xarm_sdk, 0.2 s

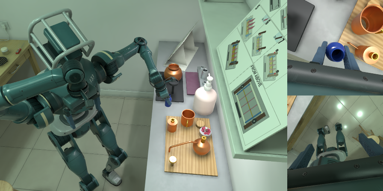R 329 -128 488, 0 0 -100, 0 -100 0, 110. L 319 452 135, 28 31 -91, 75 -66 0, 38. Base. Camera 871 -408 1117, -49 55 -68, 75 66 -1
right.set_servo_cartesian([328.8, -128.4, 487.6, -180.0, 0.0, 0.0])
right.set_gripper_position(850)
left.set_servo_cartesian([318.9, 451.8, 134.7, 179.7, -24.4, 48.8])
left.set_gripper_position(295)
base.move(0.0, 0.0, 0.0)

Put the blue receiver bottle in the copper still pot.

right.set_servo_cartesian([328.6, -128.5, 487.6, -180.0, 0.0, 0.0])
left.set_servo_cartesian([274.0, 486.4, 121.6, 180.2, -24.4, 53.3])
left.set_gripper_position(4)
base.move(-0.2, 0.1, 0.0)
